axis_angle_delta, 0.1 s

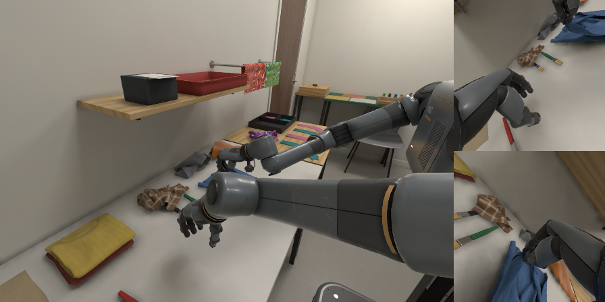R 685 84 888, 33 -12 -94, 94 10 31, 0, tips 15 38 124, 24 51 125, 6 51 126, -13 47 121. L 548 382 902, -1 0 -100, -97 26 1, 47, tips 17 -15 123, 26 -79 125, 6 -79 124, -15 -78 121. Base. Camera 311 672 1317, 47 -77 -43, -85 -53 2

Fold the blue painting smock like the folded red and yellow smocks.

right position: 1.6 -1.9 -0.8; rotation: 0.78 -0.63 -0.02 3.4; thumb: 0.8 4.3 -2.4; index: -0.2 -2.3 -1.3; middle: 0.0 -1.7 -1.0; ring: -0.1 0.0 0.0
left position: 0.0 0.0 0.0; thumb: 0.0 0.1 0.0; index: 0.0 0.0 0.0; middle: 0.0 -0.1 0.0; ring: 0.0 0.0 0.0
